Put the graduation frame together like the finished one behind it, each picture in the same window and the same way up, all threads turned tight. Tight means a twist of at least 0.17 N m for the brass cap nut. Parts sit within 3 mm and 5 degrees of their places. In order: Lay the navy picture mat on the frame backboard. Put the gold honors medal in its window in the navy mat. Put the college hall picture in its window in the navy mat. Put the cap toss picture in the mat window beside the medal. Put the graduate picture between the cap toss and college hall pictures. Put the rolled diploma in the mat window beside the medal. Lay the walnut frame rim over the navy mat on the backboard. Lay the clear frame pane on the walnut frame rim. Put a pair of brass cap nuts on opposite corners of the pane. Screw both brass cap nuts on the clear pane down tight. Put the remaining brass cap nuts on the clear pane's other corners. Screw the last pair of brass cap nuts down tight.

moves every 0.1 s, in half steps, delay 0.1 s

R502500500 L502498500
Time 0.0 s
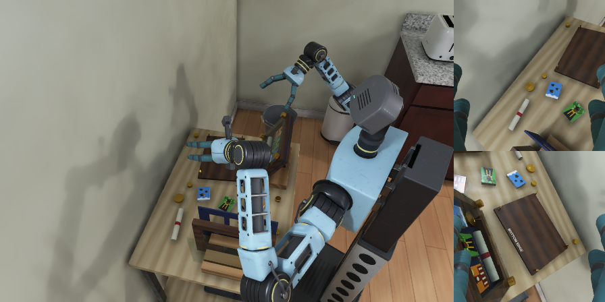C547 R545680491433564462429460558112t519434631i519566631m481566631r481434631e630704518 L487657398454558567588524541112t519566631i519434631m481434631r481566631e521676305

R502496500 L502496500
R502490500e500490500 L502490500e500490500
R502478500e500480500 L504478499e500480500
R504466499e500466500 L504466499e500468500
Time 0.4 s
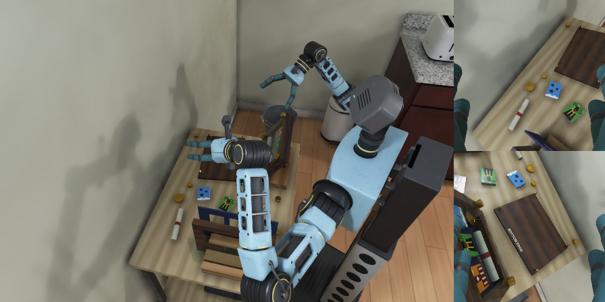C547 R545679491433564462429461558112t519434631i519566631m481566631r481434631e630703518 L487656398454558567588524541112t519566631i519434631m481434631r481566631e521675305

R504454499e498456500 L504454497e500454500
R504442499e496446501 L502442498e504440499
R502432500e492440501 L502432500e506430499
R502438498e494442501 L502438500e504436499
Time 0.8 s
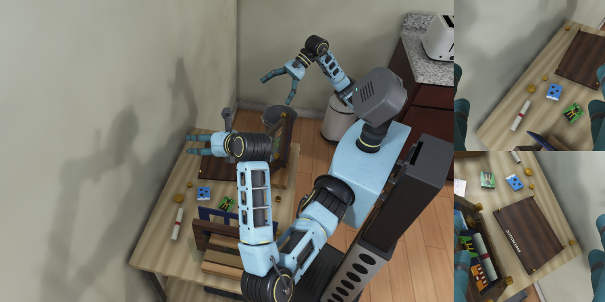C547 R545671491433564462429460558112t519434631i519566631m481566631r481434631e630695518 L487648398454558567588524541112t519566631i519434631m481434631r481566631e521666305

R502442500e496446501 L504442499e502442500
R502448500e500450500 L502448500e500448500
R502448500e500450500 L502448500e500450500
R502450498e500450500 L502450500e500450500
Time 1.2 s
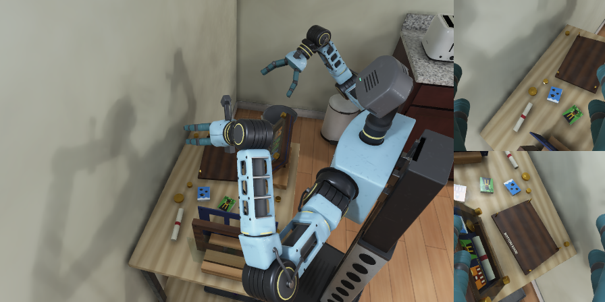C547 R545662491433564462429461558112t519434631i519566631m481566631r481434631e629687518 L487639398454558567588524541112t519566631i519434631m481434631r481566631e521658305

R502450498e500450500 L504450499e500450500
R502448500e500450500 L504448499e500448500
R504448499e500450498 L504448497e500448500
R504444499e500446498 L502444498e500444500
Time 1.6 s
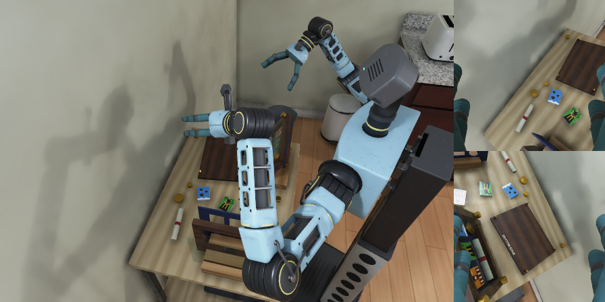C547 R545654491433564462429460558112t519434631i519566631m481566631r481434631e629679518 L487632398454558567588524541112t519566631i519434631m481434631r481566631e521650305

R504440499e500442500 L502440500e500440500
R502440500e500442500 L502440500e500440500
R502440500e498442500 L504440499e500440500
R502442500e500444500 L504442499e500444500
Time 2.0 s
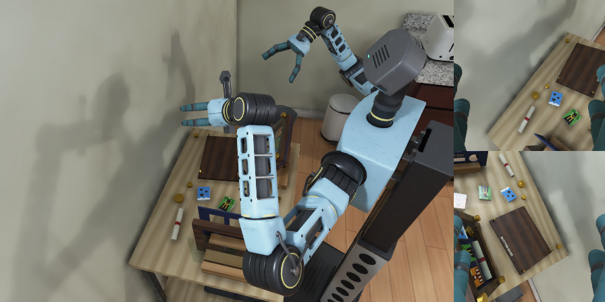C547 R545645491433564462429460558112t519434631i519566631m481566631r481434631e629670518 L487623398454558567588524541112t519566631i519434631m481434631r481566631e521641305

R502446500e500446500 L504446499e500446500
R504448499e502448500 L502448500e500448500
R504448499e500448500 L502446500e500448500
R504448497e500450500 L502448500e500448500
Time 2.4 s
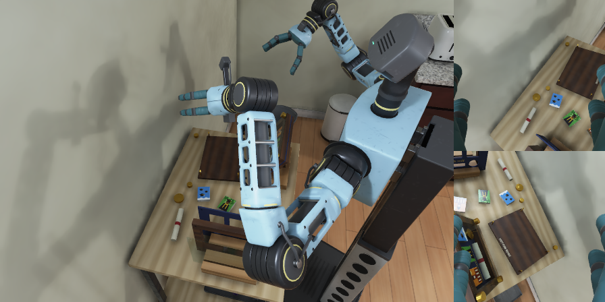C547 R545637491433564462429461558112t519434631i519566631m481566631r481434631e629662518 L487614398454558567588524541112t519566631i519434631m481434631r481566631e521633305

R502448498e500450500 L504448497e500448500
R502446500e500448500 L504448497e500448500
R502446500e500448500 L504446497e500448500
R502446500e500448500 L502446500e500446500
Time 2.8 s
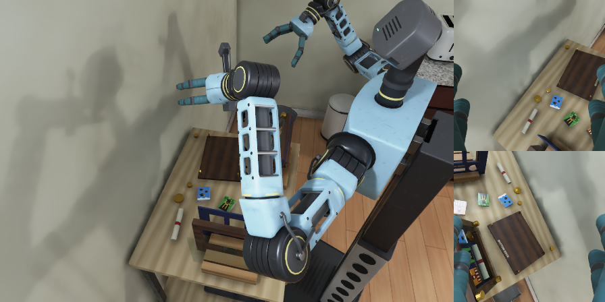C547 R545629491433564462429460558112t519434631i519566631m481566631r481434631e629653518 L487606398454558567588524541112t519566631i519434631m481434631r481566631e521625305

R502448500e500448500 L502446500e500446500
R504450499e502450498 L502450500e498450500
R504456499e506452497 L504456499e494458501
R504466499e506464497 L504466499e494472503
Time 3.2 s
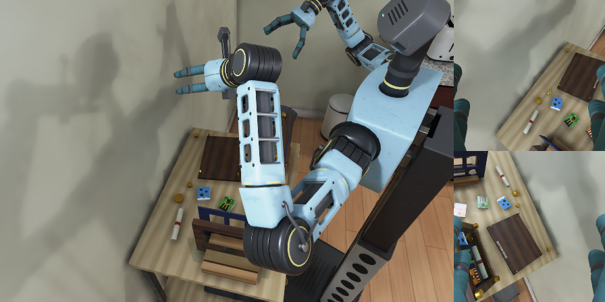C547 R545621491433564462429460558112t519434631i519566631m481566631r481434631e630646518 L487599398454558567588524541112t519566631i519434631m481434631r481566631e521617305

Re504476499 Le496480501
hold
hold
hold
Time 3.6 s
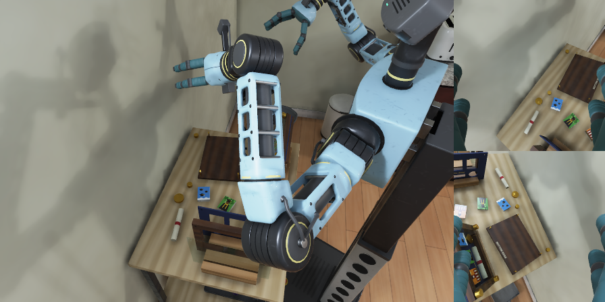C547 R545619491433564462429460558112t519434631i519566631m481566631r481434631e630643518 L487596398454558567588524541112t519566631i519434631m481434631r481566631e520615305

hold
hold
B500500501
B501500506
B502499515
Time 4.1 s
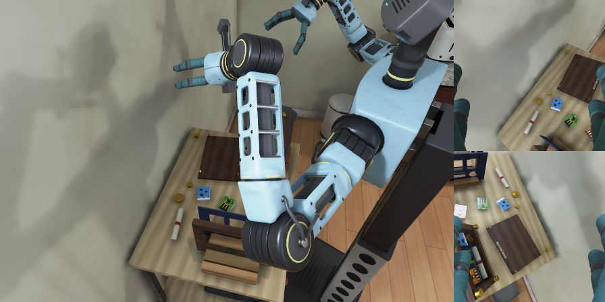C547 R545619491433564462429460558112t519434631i519566631m481566631r481434631e630643518 L487596398453558566588524541112t519566631i519434631m481434631r481566631e521615304

R502498498 B503499525
B503499534
B504499542
B506498549
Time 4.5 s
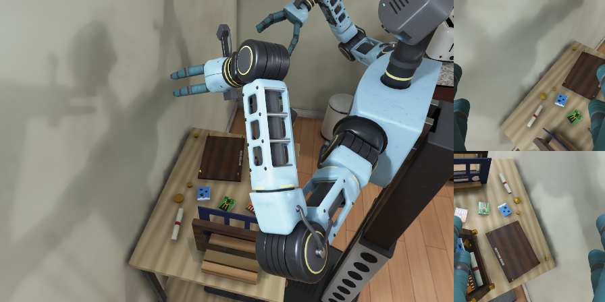C547 R535619486437564456424461551112t519434631i519566631m481566631r481434631e618643520 L486596387447558562584524549112t519566631i519434631m481434631r481566631e529615298

B507498557
B507498564
B507498570
B508498574
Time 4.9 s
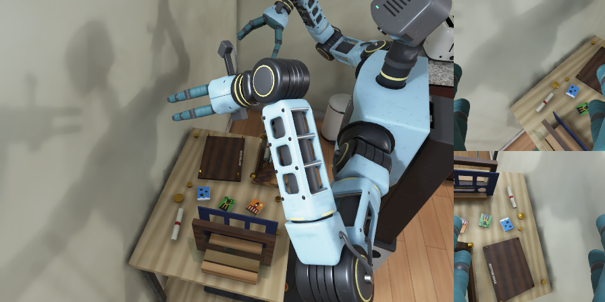C547 R518619473446564445416461537112t519434631i519566631m481566631r481434631e593643522 L487596367437558552574524563112t519566631i519434631m481434631r481566631e545615286

B509498579
B510497583
B510497585
B510497586
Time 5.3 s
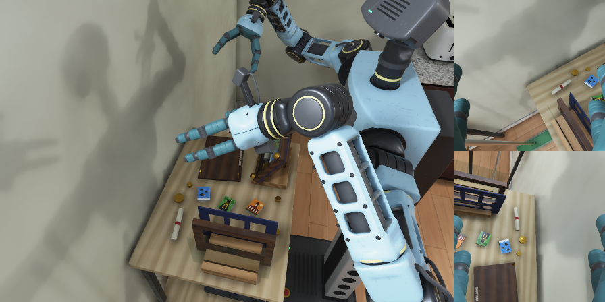C547 R500619451460564434410461516112t519434631i519566631m481566631r481434631e561643516 L495596341427558536557524579112t519566631i519434631m481434631r481566631e570615277

B510498586
B509498586
B509498584
B509497582
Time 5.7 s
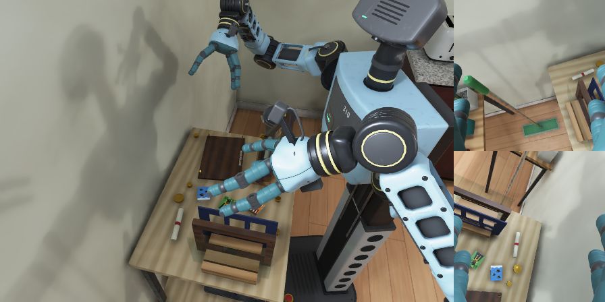C547 R488619428475564427408461496112t519434631i519566631m481566631r481434631e538643507 L506596320421558519539524589112t519566631i519434631m481434631r481566631e590615273

B509497578
B508498574
B508498568
B507498562
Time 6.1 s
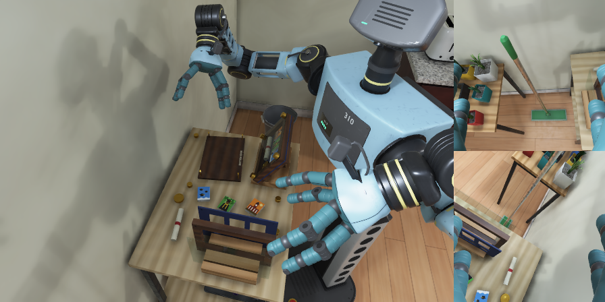C547 R482619403492564424411461476112t519434631i519566631m481566631r481434631e512643490 L523596301419558501518524595112t519566631i519434631m481434631r481566631e616615274

B506498555
B505498548
B505498539
B504499531
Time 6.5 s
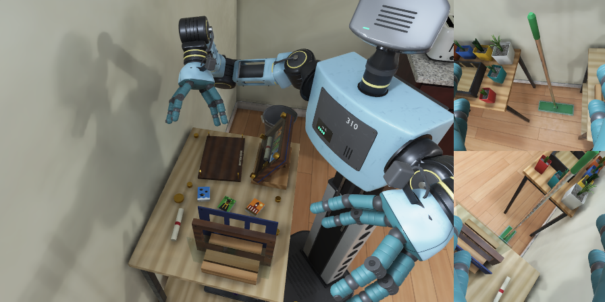C547 R480619384504564423416461463112t519434631i519566631m481566631r481434631e496643474 L537596290419558489503523597112t519566631i519434631m481434631r481566631e634615278

B502500522
B501500513
hold
hold
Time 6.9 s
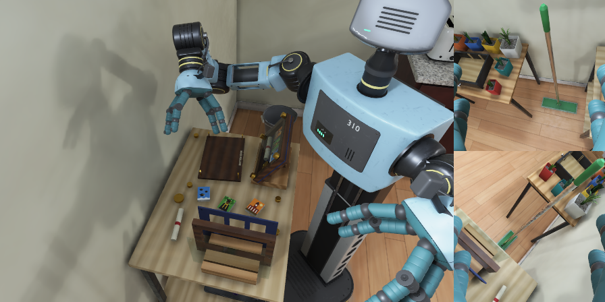C547 R480619378508564424418461458112t519434631i519566631m481566631r481434631e490643467 L542596287420558484498523597112t519566631i519434631m481434631r481566631e641615281

hold
hold
hold
hold
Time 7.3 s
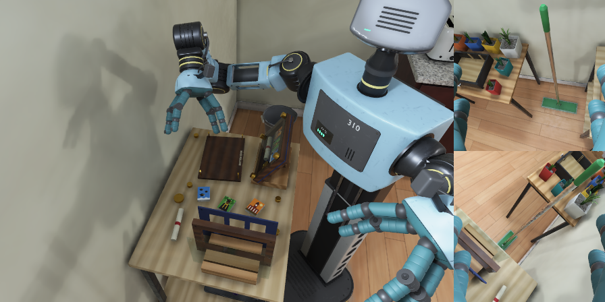C547 R480619378508564424418461458112t519434631i519566631m481566631r481434631e490643467 L542596287420558484498524597112t519566631i519434631m481434631r481566631e641615281

hold
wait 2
Re502484518
Re506462542
Re512444560
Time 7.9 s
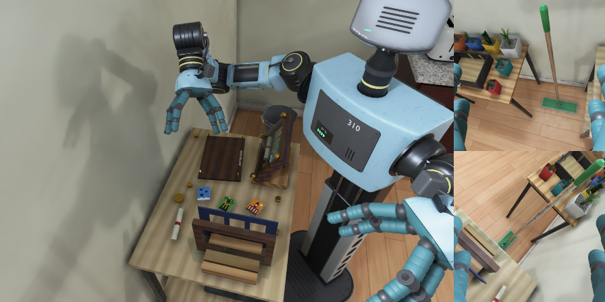C547 R481619378508564424418461458112t519434631i519566631m481566631r481434631e490642467 L542596287420558484498524597112t519566631i519434631m481434631r481566631e641615281

Re514436560
Re515440550
hold
hold
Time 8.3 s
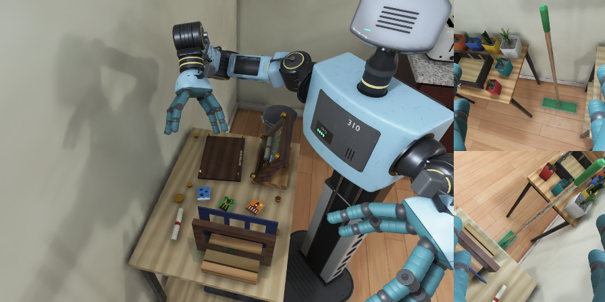C547 R481619378508564424418460458112t519434631i519566631m481566631r481434631e492632477 L542596287420558484498524597112t519566631i519434631m481434631r481566631e641615281

hold
hold
hold
hold
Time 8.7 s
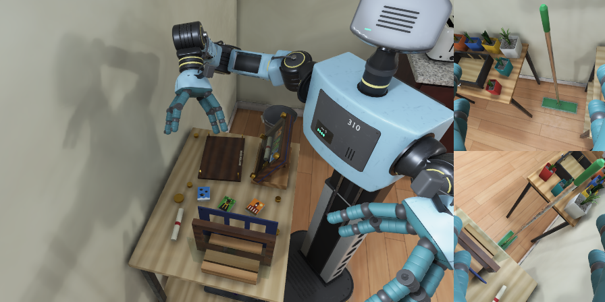C547 R480619378508564424418460458112t519434631i519566631m481566631r481434631e492631478 L542596287420558484498524597112t519566631i519434631m481434631r481566631e641615281

hold
Re496508491
Re493524483
Re489540466
R501502502502500499500t500506500i500494500m500494500r500506500e487548456
R506514505508504494500t500512500i500488500m500488500r500512500e491536465
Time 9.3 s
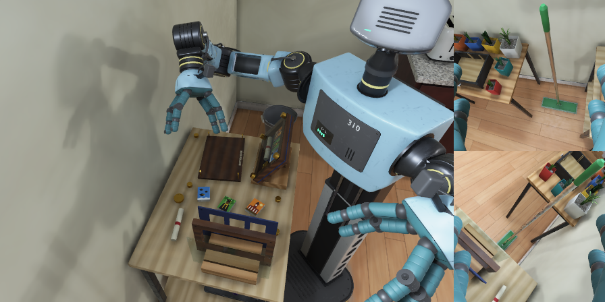C547 R481619378508564424418460458112t519434631i519566631m481566631r481434631e492634476 L542596287420558484498524597112t519566631i519434631m481434631r481566631e641615281

R511530512518508490500t500511500i500489500m500489500r500511500
R520562523532514483500t500511500i500489500m500489500r500511500
R528592534541520479500t500511500i500489500m500489500r500511500
R532622544545526477500t500511500i500489500m500489500r500511500
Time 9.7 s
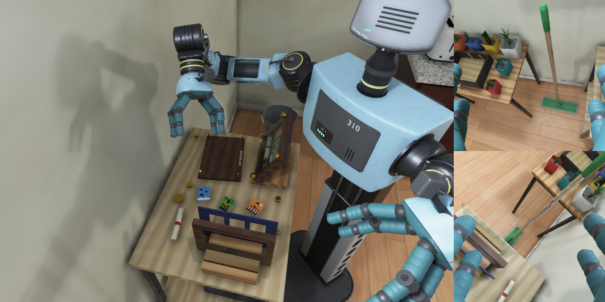C547 R482625380509571430414470458087t519449631i519552632m481552632r481448632e491638473 L542596287420558484498524597112t519566631i519434631m481434631r481566631e641615281

R536642550540528477500t500511500i500490500m500490500r500510500
R538652552528530481500t500511500i500490500m500490500r500510500
R539658553519528485500t500511500i500489500m500489500r500511500
R539658553508528487500t500510499i500489499m500489499r500511499
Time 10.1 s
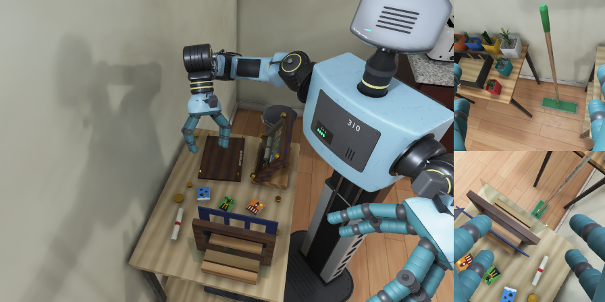C547 R487647387508582444406487468060t519464632i519540632m481540632r481460632e499639485 L542596287420558484498523597112t519566631i519434631m481434631r481566631e641615281

R538660552499526491500t500505499i500490499m500490499r500510499
R536662550490524492500t500503500i500495500m500495500r500505500
R536662546482524495500t500503499i500495499m500495499r500505499e564354555
R532662544474524498500t500513497i500483496m500483496r500517496
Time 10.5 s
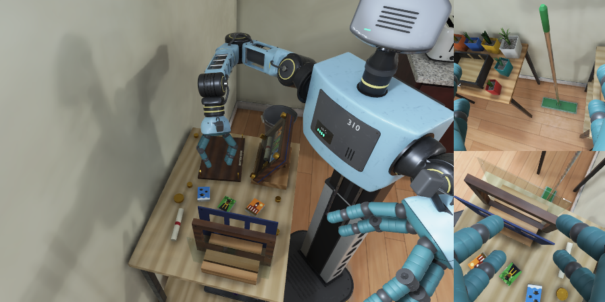C547 R492672395504582443402492482043t519471631i519530631m481530631r481470631e512621500 L542596287420558484498524597112t519566631i519434631m481434631r481566631e641615281

R528658541466526499500t500504500i500492499m500492499r500508499
R525640536464522500500t500497501i500503501m500503501r500497501
R521618531464518500500
R520600525467514501500e491542497
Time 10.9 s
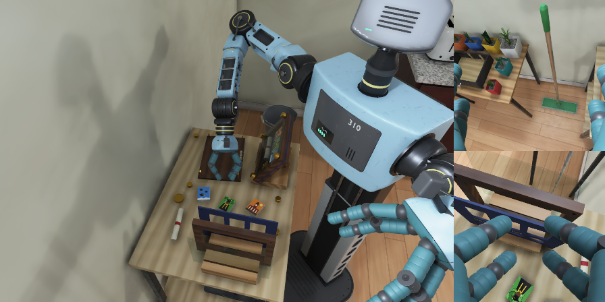C547 R496696399497571430400492496033t519475631i519524630m481524630r481476630e514617501 L542596287420558484498523597112t519566631i519434631m481434631r481566631e641615281

R515596522465516502500e493564497 Le500500500
R511614519453520503500e515614504
R512634518436522502500
R517646515425520500500
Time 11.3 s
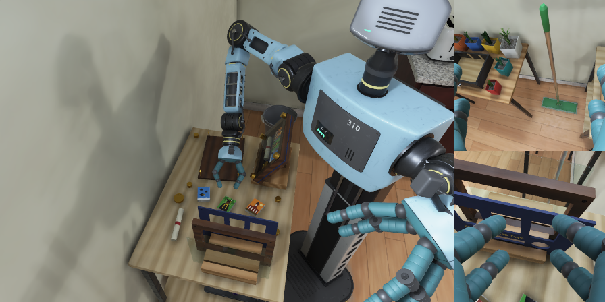C547 R497712402489554417401490507039t519472631i519528631m481528631r481472631e515632501 L542596287420558484498524597112t519566631i519434631m481434631r481566631e641615281

R524644510420518499500
R526622499427514499500e565690436
R525594490437510499500e543652420
R517562489454508500500e521604428
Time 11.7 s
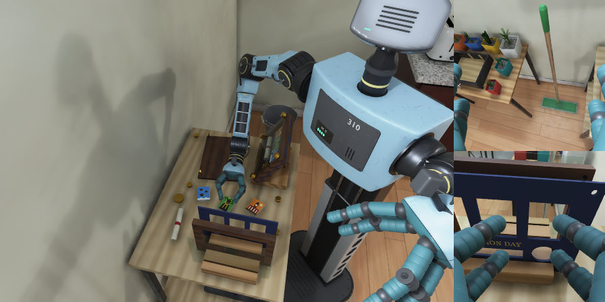C547 R499732403480516403402496520039t519472631i519528631m481528631r481472631e526662494 L542596288420558484498524597112t519566631i519434631m481434631r481566631e641615281

R509538492471504500500e509564446
R504520495e503532469
Re500514486
R499502503498502501500
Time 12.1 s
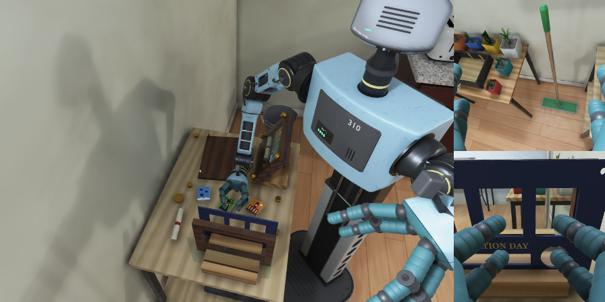C547 R501738402478500403403500522039t519472631i519528631m481528631r481472631e527670487 L542596287420558484498524597112t519566631i519434631m481434631r481566631e641615281

hold
hold
R500500500
hold
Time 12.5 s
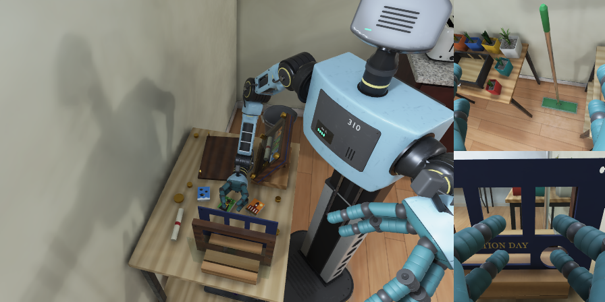C547 R500738402477500403403500523039t519472631i519528631m481528631r481472631e527670487 L542596287420558484498524597112t519566631i519434631m481434631r481566631e641615281

hold
R498498482t500501500i500499500m500499500r500501500e490502492
R494498463t500505499i500492498m500492498r500508498e484506484
R490498439t500503500i500496500m500496500r500504500e482514474
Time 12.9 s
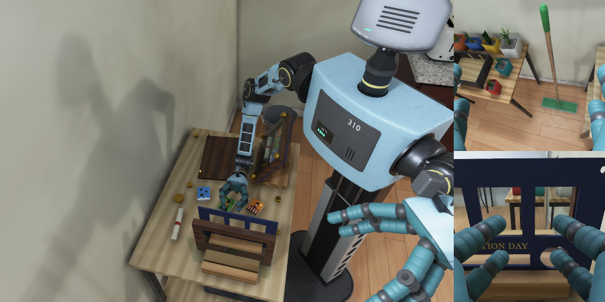C547 R500738400477500403403500523038t519473631i519527631m481527631r481473631e527670487 L542596287420558484498524597112t519566631i519434631m481434631r481566631e641615281

R485498425t500506499i500490498m500490498r500510498
R485496428t500499501i500501501m500501501r500499501
R489498437t500499501i500502501m500502501
R490498453
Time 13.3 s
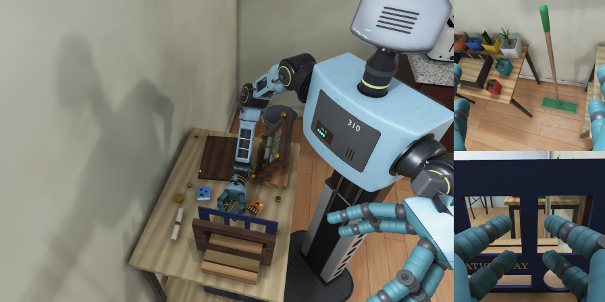C547 R498738388477500403403500523030t519476631i519522631m481522631r481478631e524674481 L542596287420558484498524597112t519566631i519434631m481434631r481566631e641615281

R494498466
R495498479
hold
hold
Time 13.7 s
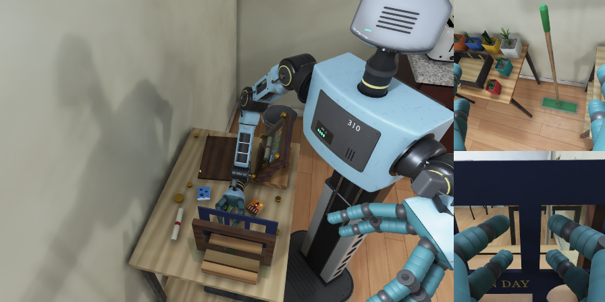C547 R497738384477500403403500523032t519476631i519524631m481524631r481476631e524675479 L542596287420558484498524597112t519566631i519434631m481434631r481566631e641615281

Rt500506500i500494500m500494500r500506500
Rt500504499i500497499m500497499r500503499
Rt500508497i500487496m500487496r500513496
Rt500505500i500495500m500495500r500505500
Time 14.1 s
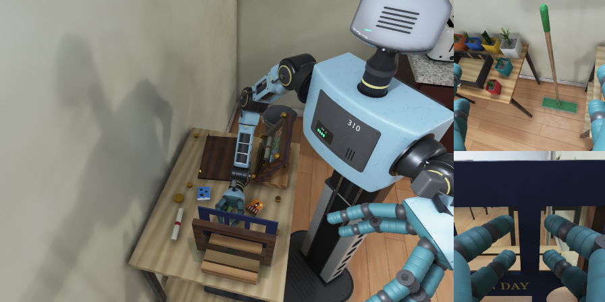C547 R496738384477500403403500523021t519481630i519518630m481518630r481481630e524675479 L542596287420558484498524597112t519566631i519434631m481434631r481566631e641615281

Rt500503501
Rt500498501i500500501m500500501r500500501
Rt500506497i500488495m500488495r500512495
Rt500513494i500478490m500478490r500522490
Rt500516493i500475487m500475487r500525487
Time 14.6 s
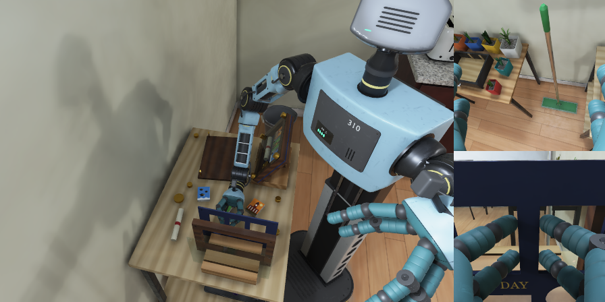C547 R496738384477500403403500523014t519484630i519514630m481514630r481484630e524675479 L542596287420558484498524597112t519566631i519434631m481434631r481566631e641615281

Rt500514494i500477488m500477488
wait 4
R502500503
hold
hold
E494500
E478499
E452497
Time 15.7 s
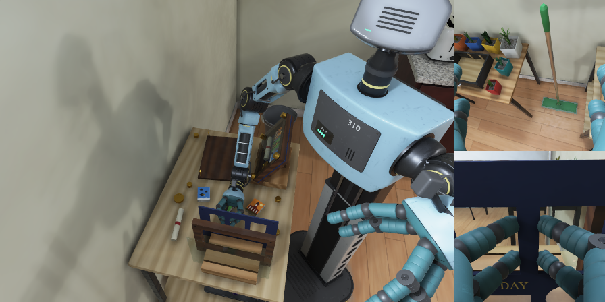C547 R497738384477500403403500523012t519485629i519514630m481514630r481485630e524675479 L542596287420558484498524597112t519566631i519434631m481434631r481566631e641615281

E422496
E393494
E367493
E347492
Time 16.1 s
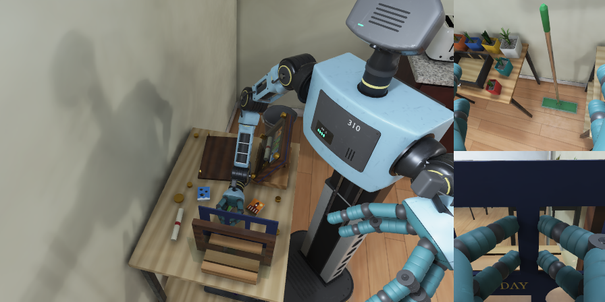C547 R497738384477500403403500523012t519485629i519514630m481514630r481485630e524675479 L542596287420558484498524597112t519566631i519434631m481434631r481566631e641615281

E333491
E326491
E326491
E334492
